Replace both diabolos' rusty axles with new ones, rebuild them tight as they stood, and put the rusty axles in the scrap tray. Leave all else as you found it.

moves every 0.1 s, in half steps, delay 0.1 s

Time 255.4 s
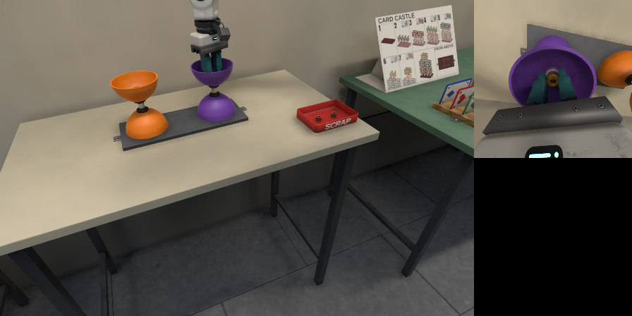C537 R477581459500600500420500439024e557505448

R499500497498608499500e502516496
R499500497498608499500
R499500497500610500500
R499500497500610500500
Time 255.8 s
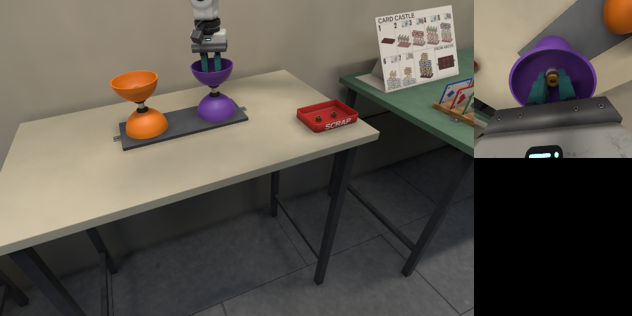C537 R477581459500600500401500514024e558507447

R499500497500610500500e500522496
R499500497500610500500
R499500497499608502500
R499500497499608502500
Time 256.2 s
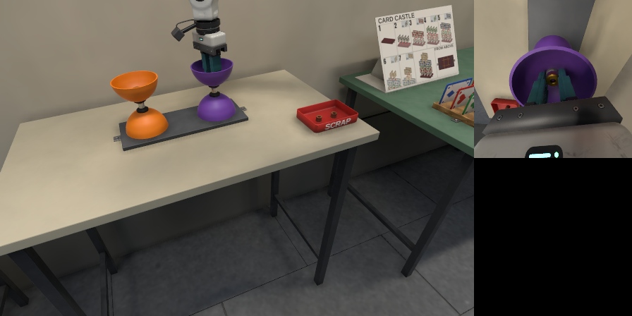C537 R477581459501600501442500582024e558511446

R499500497499610502500
R498500499500610500500
R498500499500608500500
R498500499500610500500e501526492
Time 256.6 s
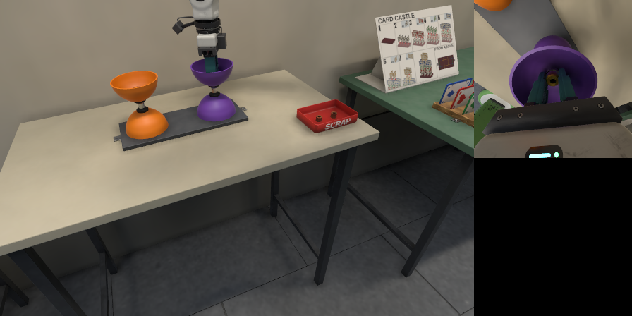C537 R477581459500600500518500598024e558514446

R498500499500610500500
R498500499500610500500
R498500499500610500500
R498500499500608500500
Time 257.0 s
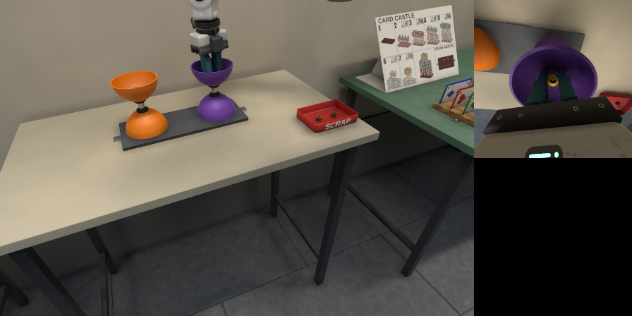C537 R477581459501600500584499555024e558518444

R498500499500608500500e499528488
R498500499500606500500
R498500499500586500500
R498500499500562500500
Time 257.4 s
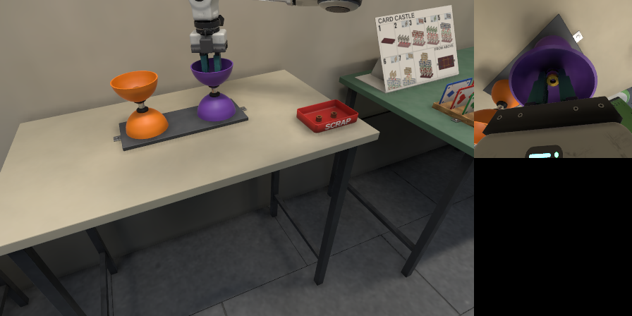C537 R477581459501600500598499479024e558523442

R498500499500552500500
R500500500500548500500
R500500500500538500500
R500500500500526500500
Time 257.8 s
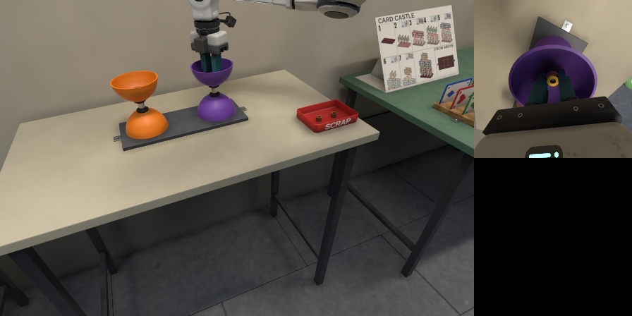C537 R477581459500600500582500442024e558526441

R498500499500518500500
R498500499500518500500
R500500500500500500500
hold
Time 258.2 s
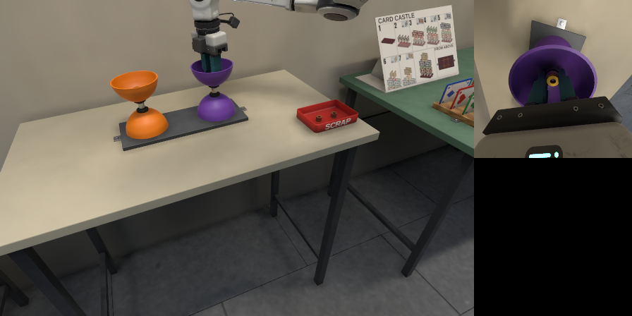C537 R477581459500600500572500430024e558527441

hold
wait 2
R500500500500500500512
hold
hold
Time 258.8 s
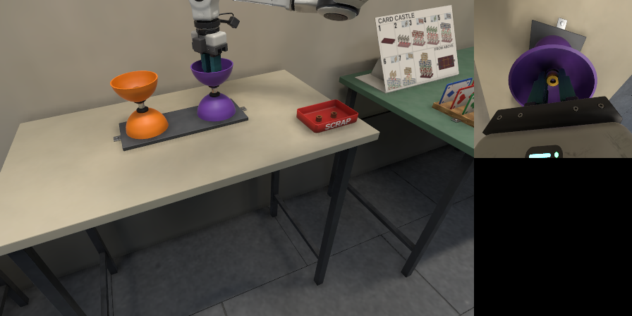C537 R477581459500600500574500432024e558527441

hold
hold
hold
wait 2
R500480500
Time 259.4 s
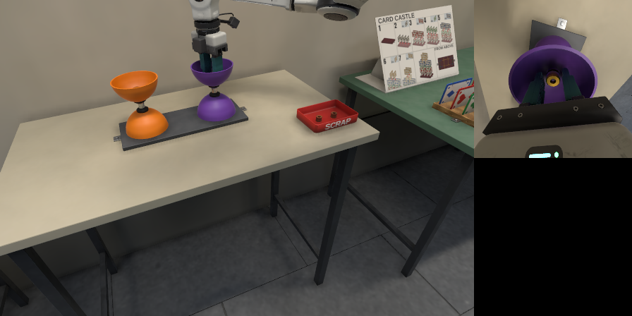C537 R477581459500600500574500433036e558527441

R500460500
R501444498
R502436496500500500534
R509430489e510452518
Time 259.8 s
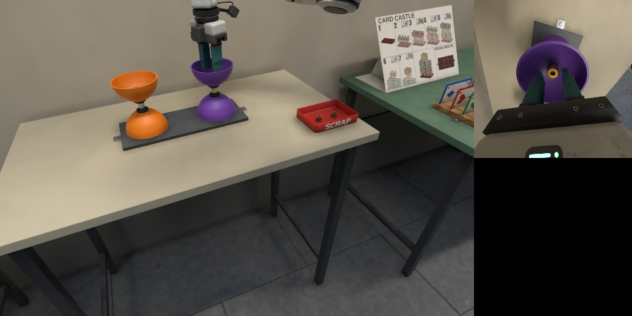C537 R477572459500600500574500432036e558523442

R518432475e524434520
R534436454e539430516
R545442435e550430510
R551452426e556452501
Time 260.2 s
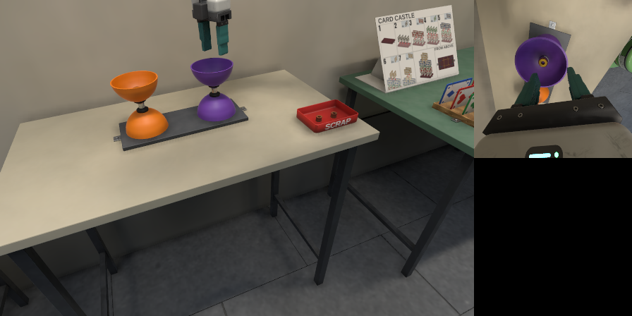C537 R482558452500600501574500433058e563511446

R550462428e552462497
R542474442e537462497
R530484459e523472497
R514492478
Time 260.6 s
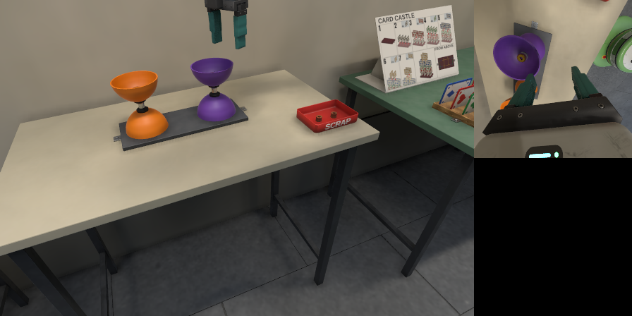C537 R492551438500600501574500433070e573501446

hold
hold
hold
R501500498
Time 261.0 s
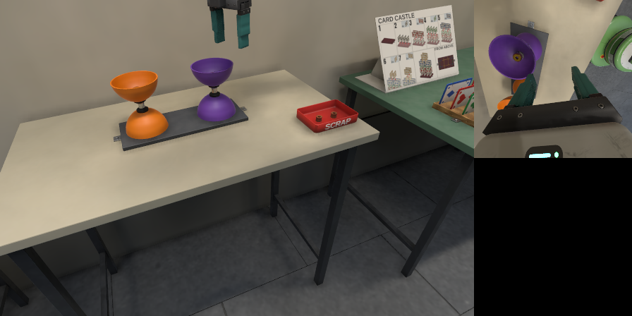C537 R493550437500600500574500433070e575500445

hold
hold
hold
hold
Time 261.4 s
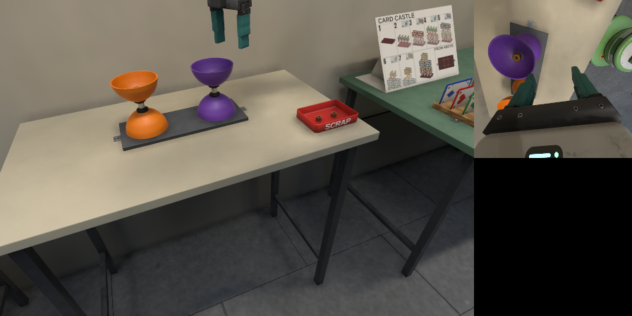C537 R493550436500600500574500433070e575500445

hold
hold
hold
hold
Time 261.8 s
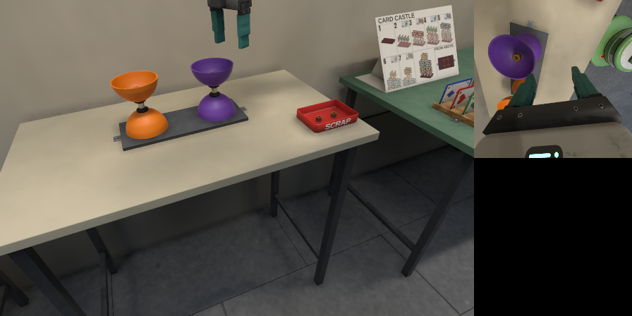C537 R493550436500600500574500433070e575500445

done
